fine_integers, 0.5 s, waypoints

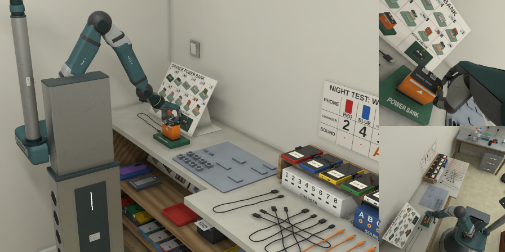R -1 -487 99, -8 -16 -98, -7 -98 16, 6, tips 17 31 107, 18 61 108, 7 44 68. Base. Camera -1819 604 960, 78 -50 -38, -54 -84 0
-105,-48670,9927,29777,-1208,-1084,626,1723,3118,10676,1835,6115,10825,681,4374,6774,0,0,0

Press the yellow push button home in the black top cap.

-109,-48677,10316,29776,-1203,-1079,570,1727,3168,10651,1806,6220,10823,581,4374,7374,23,0,1
